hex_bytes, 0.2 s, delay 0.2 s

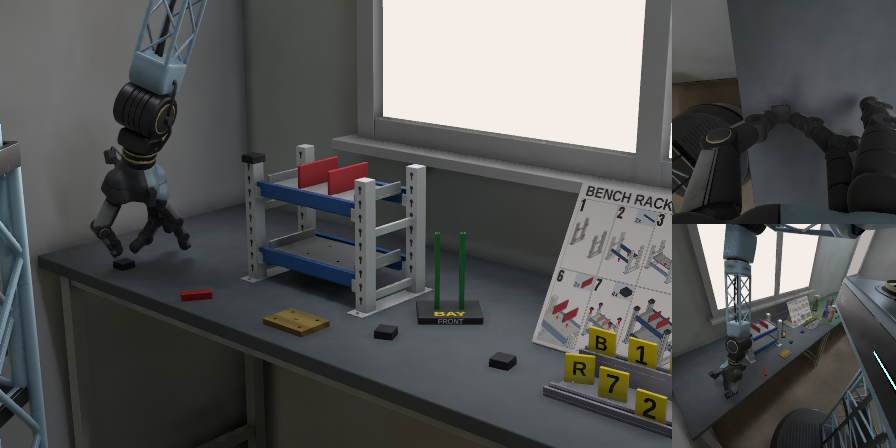R -392 559 1853, -23 94 26, 78 2 62, 15, tips 0 -21 175, 30 105 171, 0 18 177, -30 106 171. Camera 604, 0 27 96, 100 1 0

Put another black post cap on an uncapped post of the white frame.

80A7FB7EE8117807DBC9A8007C67FC80082D7D880083D7FC8008217E5
